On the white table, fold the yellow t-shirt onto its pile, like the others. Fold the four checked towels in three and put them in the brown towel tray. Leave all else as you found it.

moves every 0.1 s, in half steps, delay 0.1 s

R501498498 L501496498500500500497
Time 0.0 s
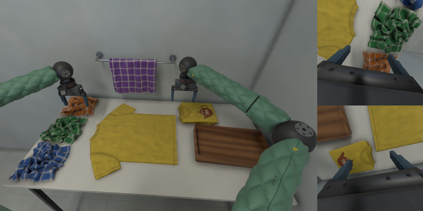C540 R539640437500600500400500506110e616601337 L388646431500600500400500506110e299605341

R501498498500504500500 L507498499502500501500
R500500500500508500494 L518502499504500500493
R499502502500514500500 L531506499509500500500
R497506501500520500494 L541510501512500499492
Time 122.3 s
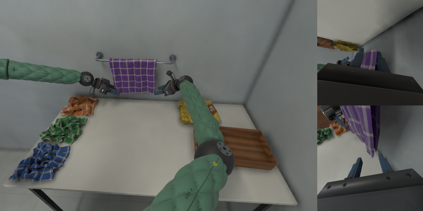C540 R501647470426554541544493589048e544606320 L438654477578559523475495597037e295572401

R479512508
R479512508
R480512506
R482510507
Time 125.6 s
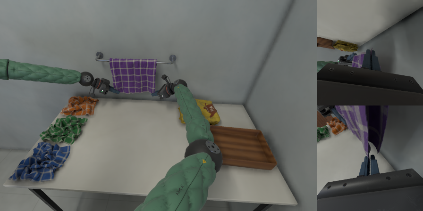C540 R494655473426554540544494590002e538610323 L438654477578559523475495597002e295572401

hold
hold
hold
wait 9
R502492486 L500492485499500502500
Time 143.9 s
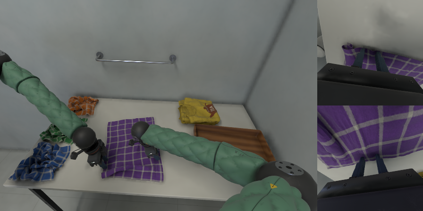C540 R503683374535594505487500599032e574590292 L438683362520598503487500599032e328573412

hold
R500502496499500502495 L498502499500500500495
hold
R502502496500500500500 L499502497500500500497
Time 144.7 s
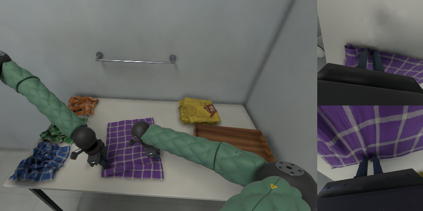C540 R503683374534594505487500599016e574590292 L438683362520598503486500599016e328573412

R502502496500500500492
R501504498500500500497 L501502498500500500497
R501502498 L501504498
hold
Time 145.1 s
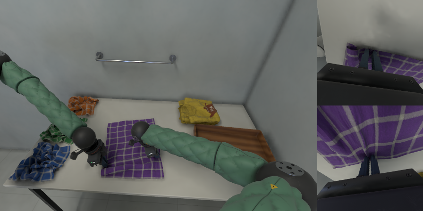C540 R503683374534594505487500599007e574590292 L438683362521598503486500599010e328573412

L499502497
R502502496500500500495 L499502497502500501495
R502504496500500500495 L501502498502500501495
R501502498500500500495
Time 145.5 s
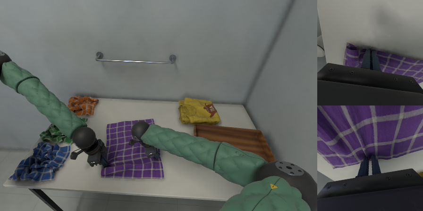C540 R503683374534594505487500599010e574590292 L438683362520598503486500599003e328573412

L499504497
hold
hold
R502504496500500500490 L499502497
hold
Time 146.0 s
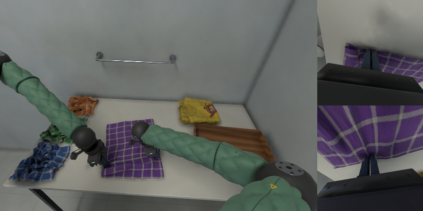C540 R503683374534594505487500599005e574590292 L438683362521598504486499599003e328573412

R502502496
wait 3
L499504497
hold
L499502497499500502500
R501504498
hold
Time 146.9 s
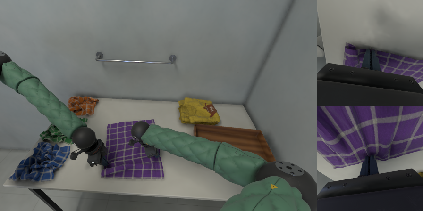C540 R503683374534594505487500599003e574590292 L438683362520598503486499599003e328573412

hold
R502502496 L499504497
hold
hold
L499502497
hold
hold
hold
L499504497
hold
R501504498
L499502497
hold
R502502496
L501504498
hold
L499502497
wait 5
L499504497
R501504498
L499502497
R502502496
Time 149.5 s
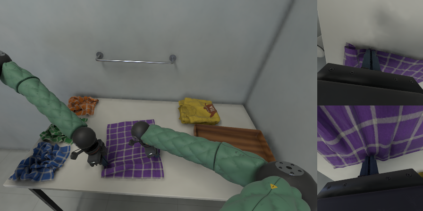C540 R503683374534594505487500599003e574590292 L438683362520598503486500599003e328573412

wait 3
L499504497
hold
L499502497
R501504498
hold
R502502496
hold
hold
L499504497
hold
hold
R503492499 L500492500
R503480499 L501480503502500501500
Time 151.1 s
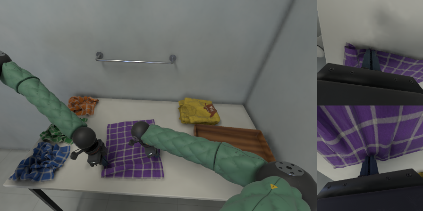C540 R503683374534594505487500599003e574590292 L438683362520598503486500599003e328573412

R502464501502502501500 L500466504
R503454499504502502500 L499452506502502501500
R504444500504502500500 L500442511504502500500e494460499
R506434501504500500500e500486500 L501434513e494452499
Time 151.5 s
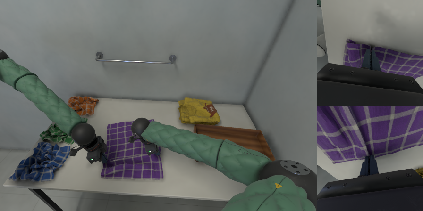C540 R504677374534594505487499599003e575587291 L438677364520598504487499599003e326569412

R509424504504500500500e510468493 L502424514504502502500
R511418505505502502500e513456490 L503416517504502502500
R513412506506504501500 L507412518506502501500
R515414505506504501500 L508412517506504501500
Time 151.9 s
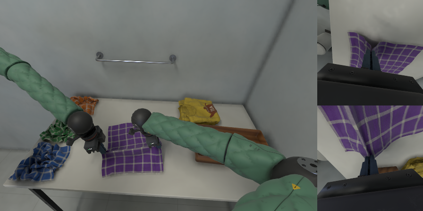C540 R505662375533594508488495599003e578579289 L439662367520598507488496599003e323558411

R516414507506504501500 L511414514505504502500
R520414509506504501500 L515416515505504502500e509446495
R523416508506504501500 L519416515506504501500e511446494
R525416509506502501500 L522416514506502501500e516450494
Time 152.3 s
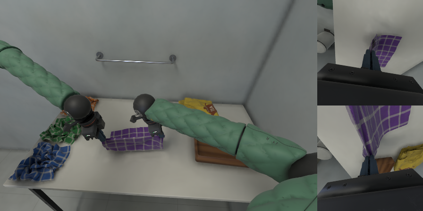C540 R509643377533594512491491599003e580570285 L441643371520597510491491599003e321546410

R525416507507502499500 L527416512506502501500e520456496
R530416507507504499500 L531416514506504501500e520452496
R535420505506504501500 L534418513508504501500
R540420503506504501500 L541422512508504501500
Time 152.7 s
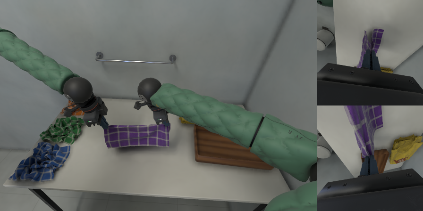C540 R514626379533593515493486599003e583562280 L447626375520597514493487599003e323534408

R548426500504506500500 L550428511506504501500
R558434497504506500500 L556434512504506502500
R568442495503506499500 L565440511502506501500e558466502
R573448493503506499500 L571446508503504499500
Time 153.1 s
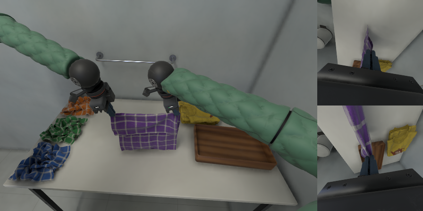C540 R524611380533593518497482598003e586555272 L457611377520596518497482598003e331526407

R573454493503504499500 L574454507503504499500
R577456495503504499500 L576458506502504501500
R579462496503504499500e513492462 L579462505502504501500
R579468496503504499500e511494465 L577468504503504499500
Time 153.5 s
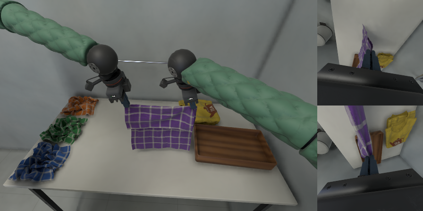C540 R541601378534592518500481598003e590552262 L474601379520596518500481598003e345519407

R581472495503504499500e508494467 L580474503503504499500
R581478495501506498500e509502471 L581480501503504499500e584500498
R579486494e506508476 L580488496501504498500e587504497
R584492494501504498500 L582492497501504498500e587508497
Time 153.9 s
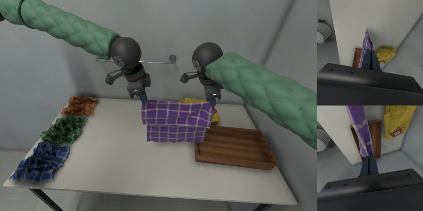C540 R559596377534592518503480598003e592551253 L492596380520596519503480598003e362516406

R585498492500504500500 L583500495498504499500e589520496
R583496491498504499500 L583496495e588520493
R583496491 L583496495498504499500e587520491
R584496489496504498500 L583498495498504499500e588524489
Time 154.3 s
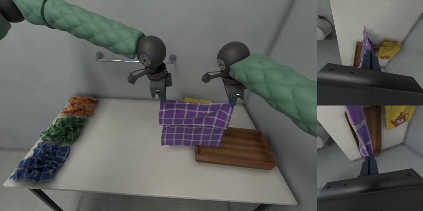C540 R577595376535592516506480598003e594551245 L510595379521596517506481598003e379517404

R583496487 L583498495498502499500e586528488
R582496488498502499500 L581498495498502499500e586526484
R583496485498504499500 L583498495498504499500e587530482
R585496485498504499500 L584498494498504499500e589532478
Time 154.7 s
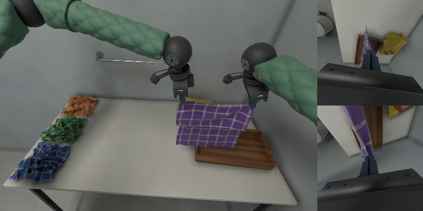C540 R596595373535593514508483598003e595552240 L529595377521597515508483598003e396519400

R583498487498504499500 L582500493498502499500e588534476
R581498486 L581500495498502499500e587536473
R575496485499502497500 L574500496498502499500e583534471
R566496485498502499500 L566500494498502499500e574534472
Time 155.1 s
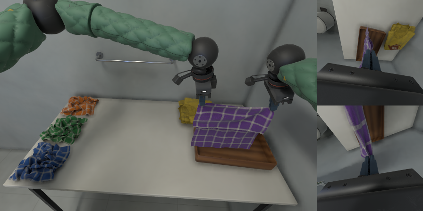C540 R615596370535593511510484598003e595553237 L548596376521597513510485598003e412523395

R554498487498502499500 L553498495e564532474
R544496489498502499500 L544498495499502497500e556530477
R534496493 L535498496
R524496495 L525498498
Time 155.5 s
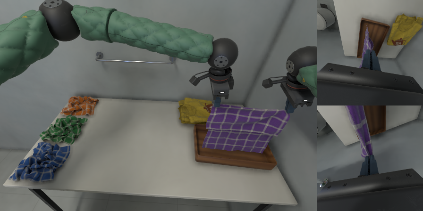C540 R628596367535593509512486598003e595553235 L561596374522597511512486598003e423527390

R511498496 L512498499
R503496497 L501496498500500500500
L496496500
hold
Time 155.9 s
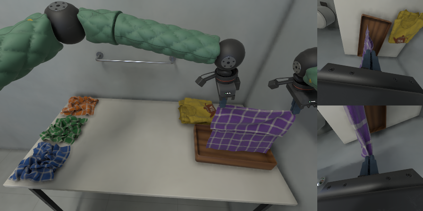C540 R632597366535593509512486598003e595553235 L565596374522597511512486598003e427528388

hold
hold
R496496500 L496496500
R493494501 L493496501
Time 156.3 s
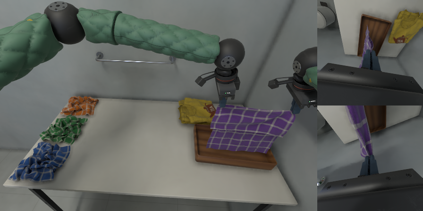C540 R632596366535593509512486598003e595553235 L565596374522597511512486598003e427528388

hold
hold
hold
hold
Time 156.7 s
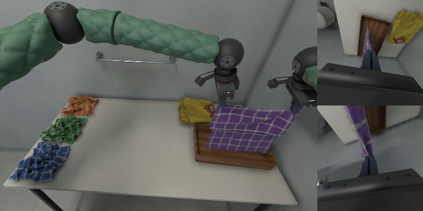C540 R631596367535593509512486598003e595553235 L565596375522597511512486598003e426528389

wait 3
R496496498
R495502496498502499500 L495504496
R497512492 L497512492
R497522492496500500500 L497522492497502501500
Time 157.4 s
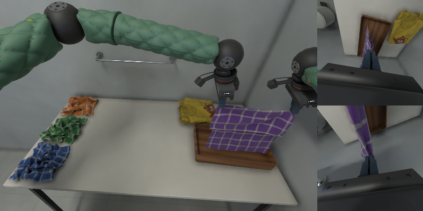C540 R631597366535593508512487598003e595553235 L564597374522597511512486598003e426528389

R497530492496500500500 L497528492496502500500
R496538498494500499500 L496538498494500499500e517542501
R498544505493500501500 L496544505493500501500e517548501
R497544516491500500500 L497544516493500501500e517550501
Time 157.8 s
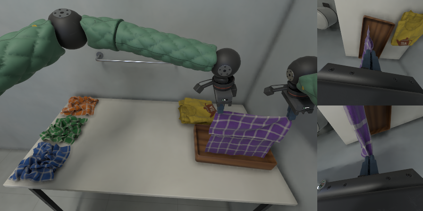C540 R631605366535594505512490599003e595555236 L565605374522597507512490599003e427533390

R499536526492500499500 L499538526493500501500
R499528537494500499500 L499532537493500501500
R502526540494500499500 L500528539494500499500
R501526542496500500500 L501524542494500499500
